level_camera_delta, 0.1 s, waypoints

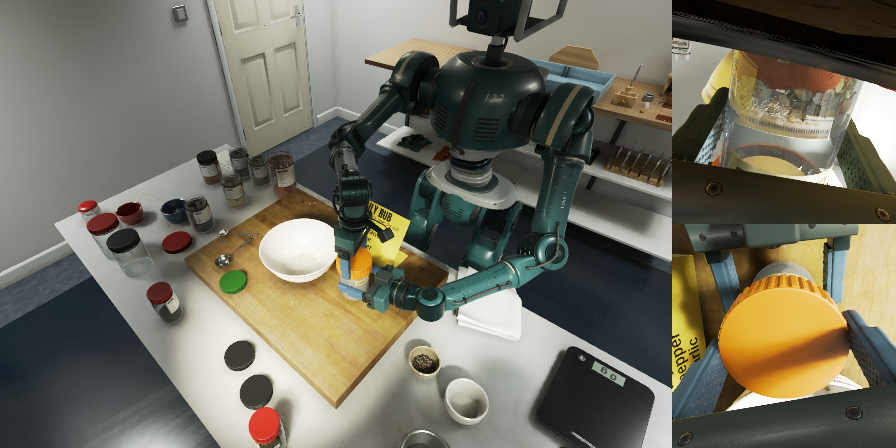R 20 652 594, 0 100 0, -44 0 -90, 85. L 13 714 598, -83 15 54, -55 0 -83, 75. Base. Camera 809, -3 67 75, 100 4 0

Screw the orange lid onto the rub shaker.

R499500501501535499491 L500500498500498500490 B500500500
